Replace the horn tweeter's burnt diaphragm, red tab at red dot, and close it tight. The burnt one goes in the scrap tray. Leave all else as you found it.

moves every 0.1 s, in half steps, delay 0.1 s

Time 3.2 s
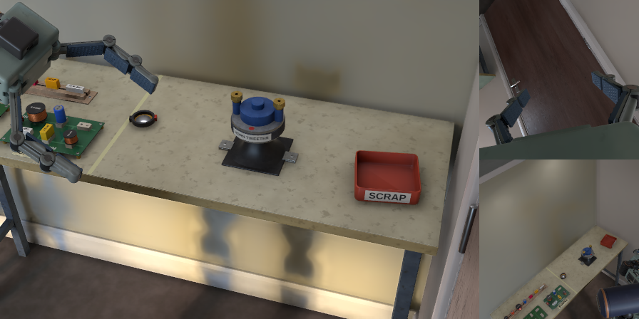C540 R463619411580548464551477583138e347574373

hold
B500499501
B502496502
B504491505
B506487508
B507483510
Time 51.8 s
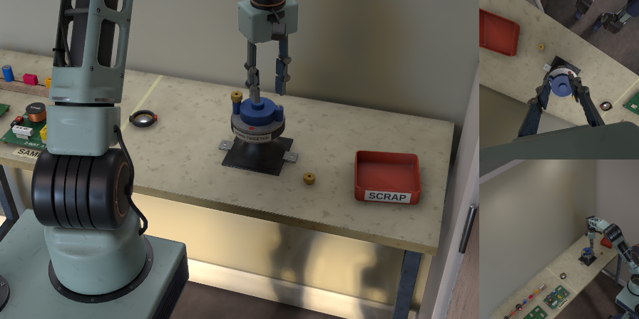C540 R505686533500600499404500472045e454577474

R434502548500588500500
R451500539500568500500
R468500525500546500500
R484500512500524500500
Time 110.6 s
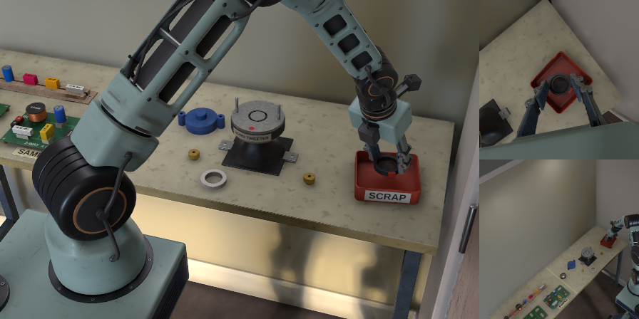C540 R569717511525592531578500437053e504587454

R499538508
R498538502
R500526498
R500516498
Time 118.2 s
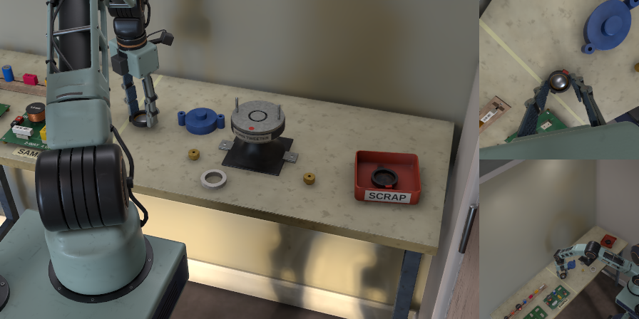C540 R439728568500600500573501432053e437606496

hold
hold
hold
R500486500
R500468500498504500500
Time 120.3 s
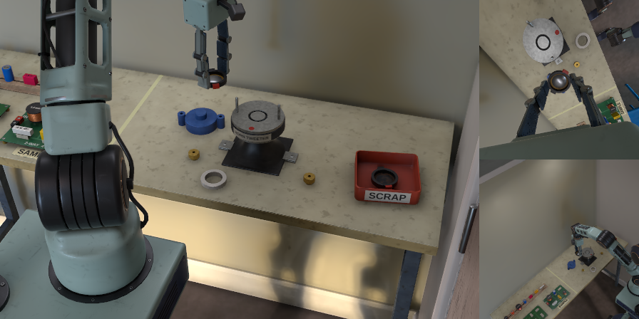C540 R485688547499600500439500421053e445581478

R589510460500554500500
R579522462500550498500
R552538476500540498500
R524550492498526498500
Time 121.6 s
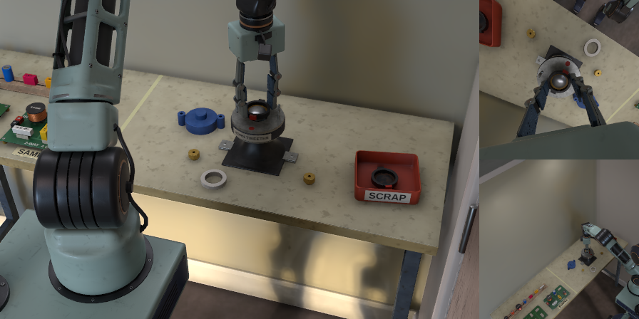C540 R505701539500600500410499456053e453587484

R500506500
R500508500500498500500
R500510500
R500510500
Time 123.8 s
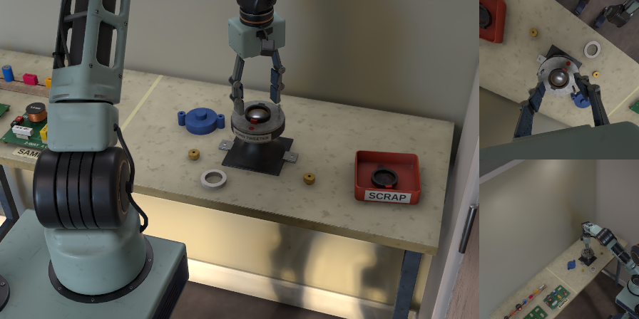C540 R504696538500600500414500449072e453584481

R476454474509444491500
R456474457512422488500
R446488447511412483500
R446498445507410481500
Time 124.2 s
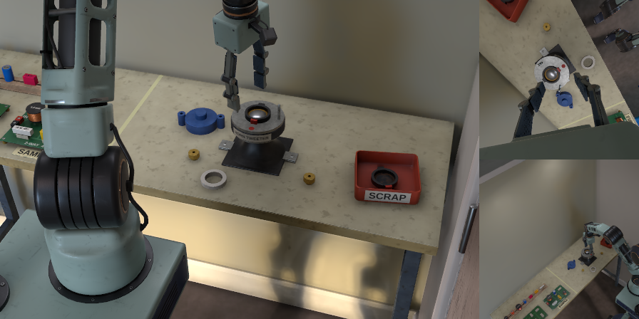C540 R498689532505599509444510418072e450573469

R444508446505410479500
R447518449506410477500
R455534454502412472500
R462552461501412470500
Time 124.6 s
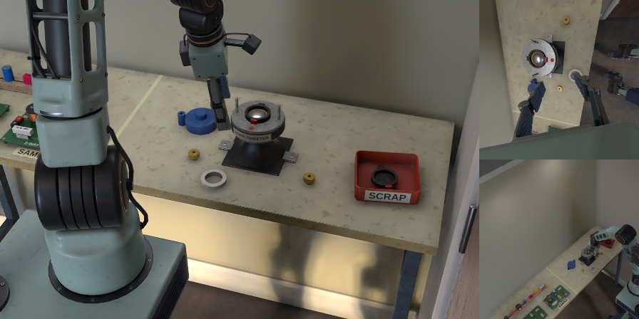C540 R487692520513597521511520403072e448563451

R472566475499412467500
R484574485499416465500
R491576494499428469500
R496572497498444473500
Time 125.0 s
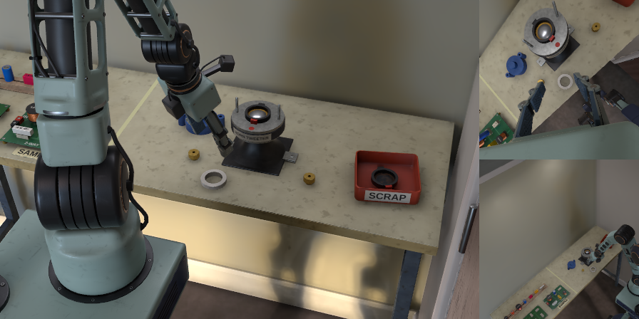C540 R481709515520592533576506435072e448566456

R500560500498468486500
R500544500
R502522500500500500500
R500506500
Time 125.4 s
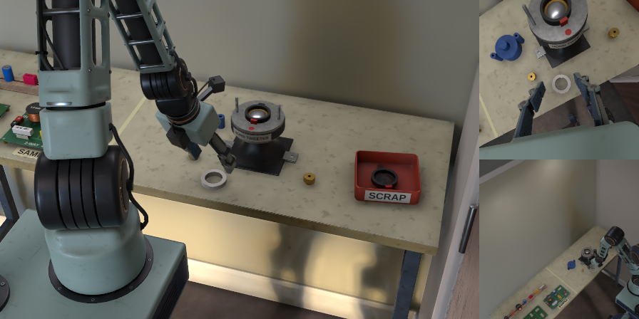C540 R481718515521591535585501447072e447571466

hold
hold
R500512500500500500495
R500526500
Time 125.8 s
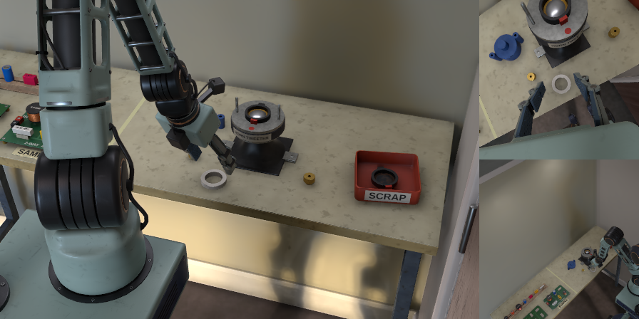C540 R481719515522591535585501447069e447572468

R502534502
R502534502
R500528500
R500520498
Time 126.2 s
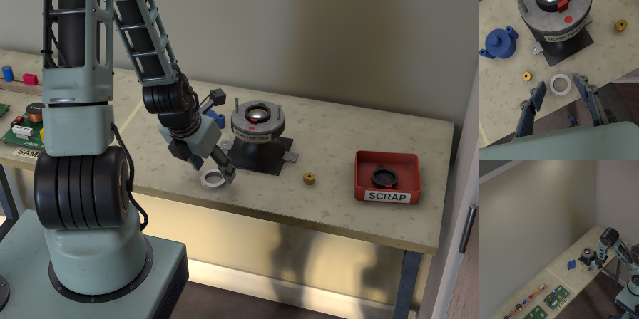C540 R481726515522591535585501447067e447577474

R500512498
R500504500
hold
hold
R500500500500500500480
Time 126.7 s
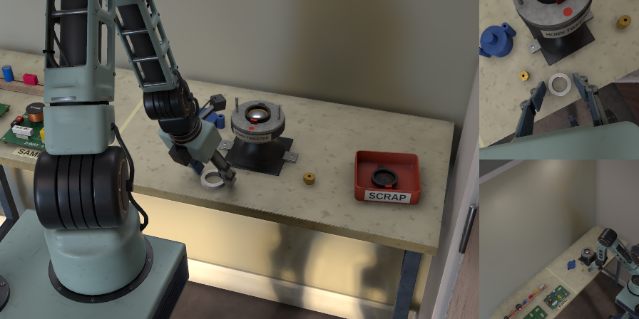C540 R481728515522591535585501447067e448579476

hold
hold
hold
hold
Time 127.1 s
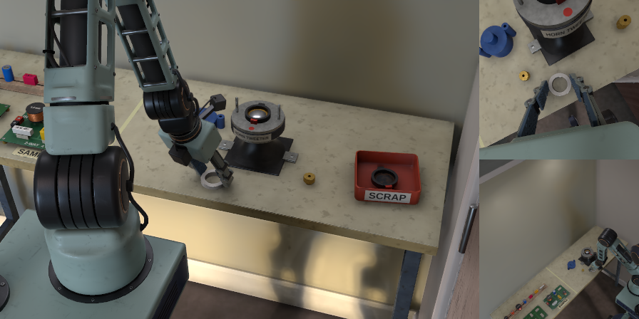C540 R481728515522591535585501447053e448579476

hold
R500500500498500500492
hold
hold
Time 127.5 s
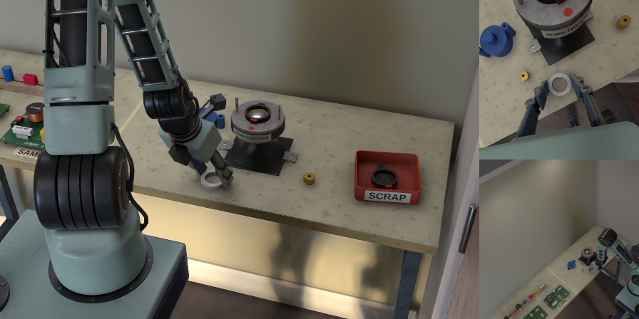C540 R481728515522591535585500447053e447579476

hold
hold
R500486500
R500468500500502500500
R500442500500510500500
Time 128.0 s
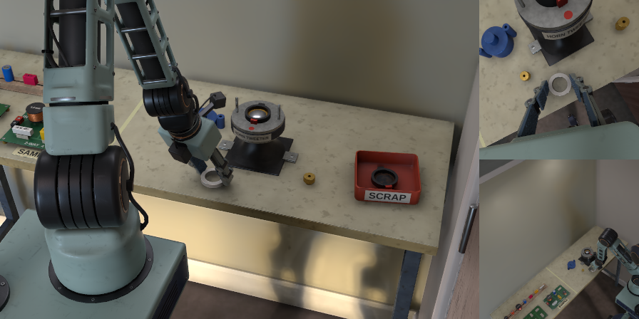C540 R481725515522591535584500446053e447576473

R504418503500520500500
R507402507498524502500
R510398512498526502500
R519404519498526500500
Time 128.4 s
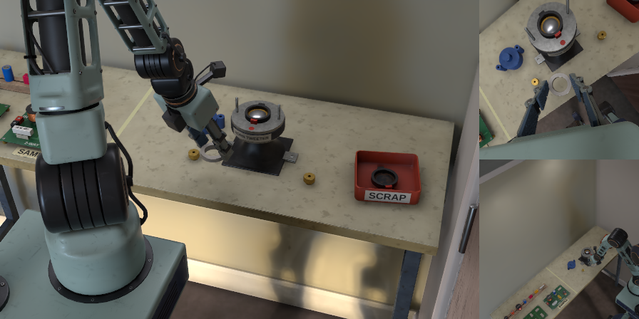C540 R483705516526592530574501433053e440566456

R529410531500528500500
R547432548500528498500
R563454563500528498500
R572480572500526498500
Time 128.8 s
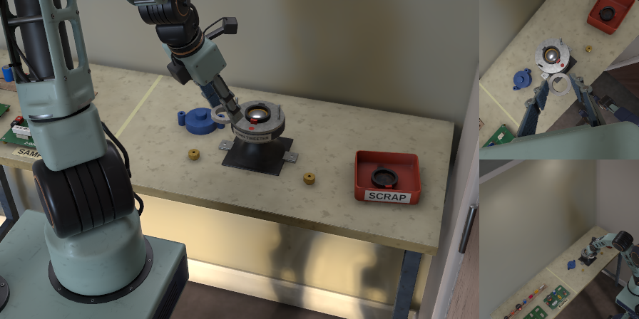C540 R492689526532592523559500419053e435566454

R572500572501524496500
R556524555503522496500
R535542536503516496500
R518546515502508498500
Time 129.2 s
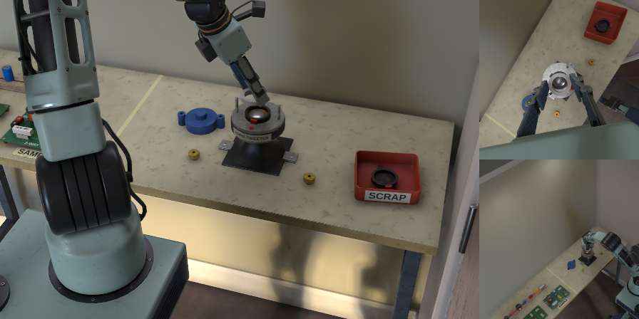C540 R504693538537591518545499411053e436575471

R505540505
R500522500
hold
hold
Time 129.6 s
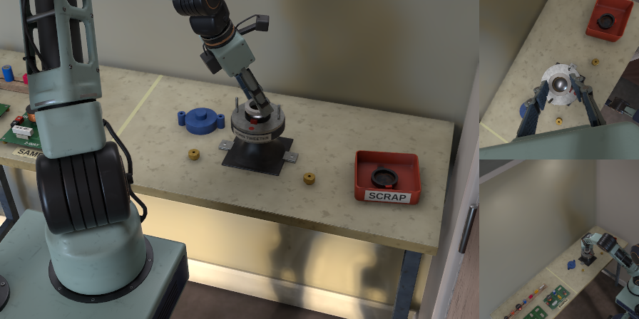C540 R504699538537591518544500410053e436578474

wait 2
R500504500
R500508500
R500510500
R500510500
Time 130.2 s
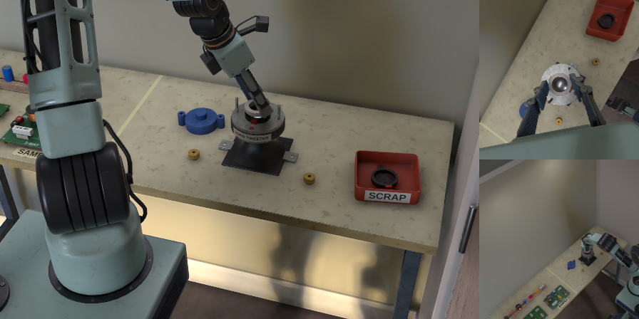C540 R504700538537591518544500410053e436578474

R500510500
R500510500
hold
R500500500
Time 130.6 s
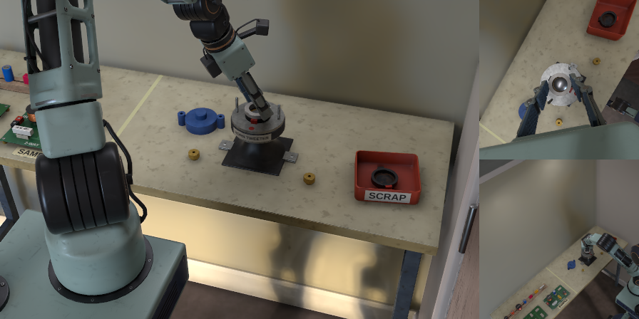C540 R504701539537591519544500410053e437579475

hold
hold
hold
hold
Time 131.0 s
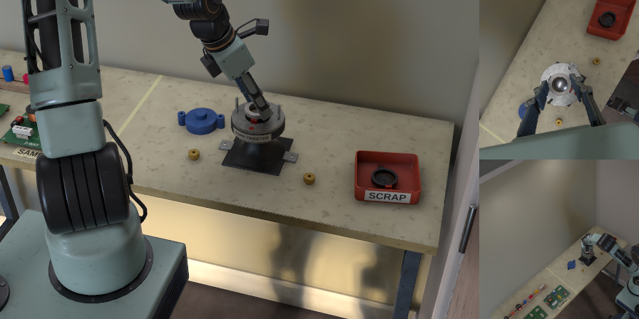C540 R504701539537591518544500410053e437579475

hold
R500500500500500500513
hold
hold
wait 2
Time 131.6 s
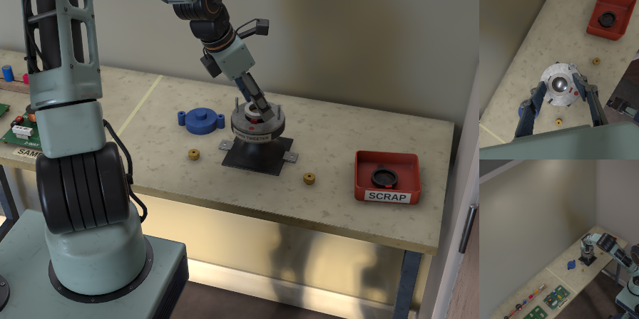C540 R504701539537591518544500410066e437579475

hold
R500482500500500500479
R498462500
R489446506500490500500
R477446519498480502500
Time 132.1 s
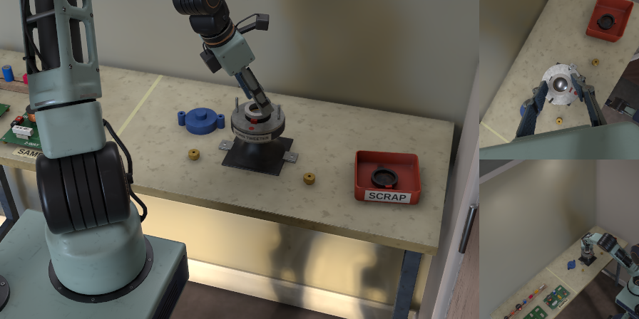C540 R504697538537591518544500410052e436577473

R456462537497470504500
R435484554497460504500
R424496561498456502500
R424502561500456502500
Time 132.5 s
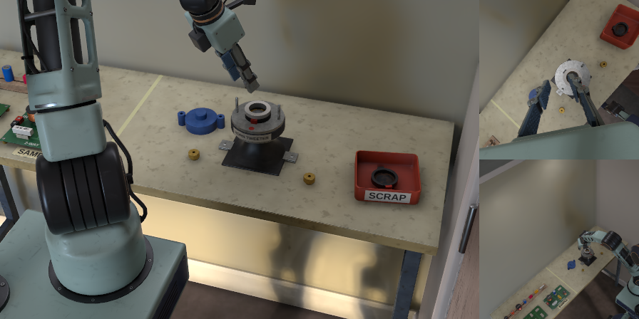C540 R495689546530592524563500422045e438573467

R425512561502456502500
R430526558502456500500
R444548546504458499500
R458572534506458499500
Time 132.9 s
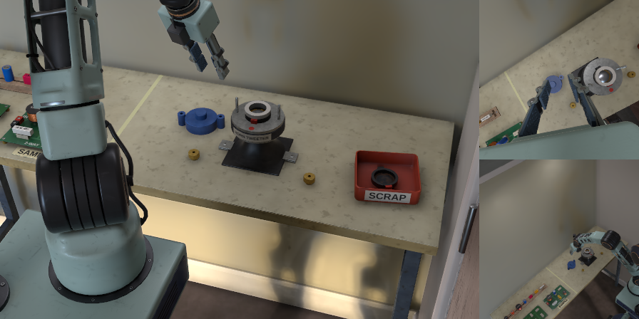C540 R479691559521592533585500447045e440574470

R477582519506464499500
R491580507504474499500
R498562500502486500500
R500540500
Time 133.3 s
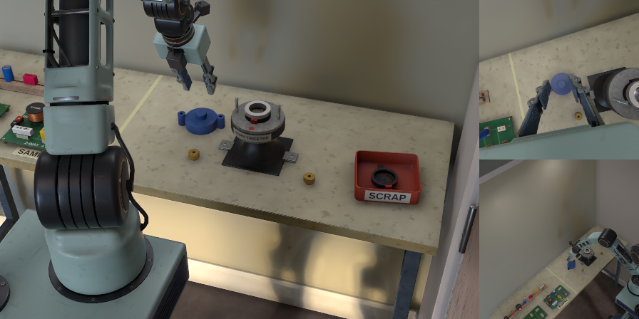C540 R472709564512591540596500472045e449581479

R500518500
hold
hold
R500512498500500500495
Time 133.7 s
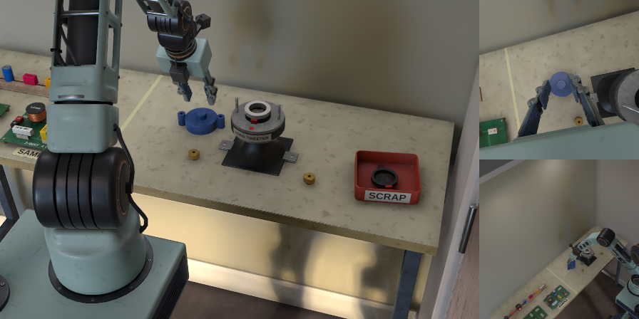C540 R472713564511591540596500473045e450583480

R500526498
R500534498
R500534500
R500530500502502500500
